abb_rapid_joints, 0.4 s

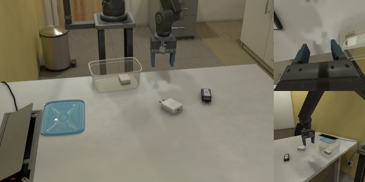R joints -26 40 103 0 37 31, 420 148 124, 0 -1 -100, -8 -100 1, 64. Camera 1662 -155 721, -86 14 -50, 16 99 0
MoveAbsJ [-25.8,40.3,102.7,-0.4,37.3,30.6], vmax, fine, tool0;
g_MoveTo 63.9;

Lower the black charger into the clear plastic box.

MoveAbsJ [-31.8,53.7,79.9,-0.1,46.5,42.0], vmax, fine, tool0;
